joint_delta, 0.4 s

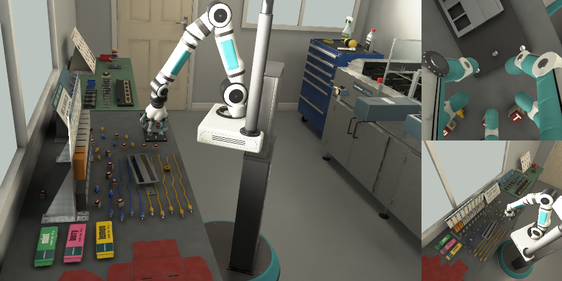R joints -22 10 140 -37 31 -70, 419 60 81, 18 -27 -95, -53 78 -32, 62, tips 0 -39 147, 37 -12 146, 23 32 147, -23 32 146, -37 -12 147. Torso joints 693. Base. Camera -221 1751 883, 19 -89 -42, -97 -24 8

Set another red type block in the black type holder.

R395552495419500653500t500500500i500500500m500500500r500500500l500500500 B500500500
